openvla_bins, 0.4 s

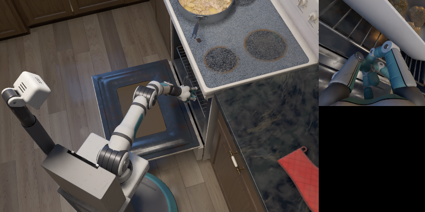R 225 -62 2225, 73 17 67, 7 95 -31, 2, tips 0 9 90, 4 -16 117, -1 -4 117, -11 -8 115, -10 -19 111. Camera 2332, -5 -52 -85

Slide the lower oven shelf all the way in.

92 136 121 128 128 128 9 128 130 127 128 128 128 128 128 128 127 128 127 128 128 128
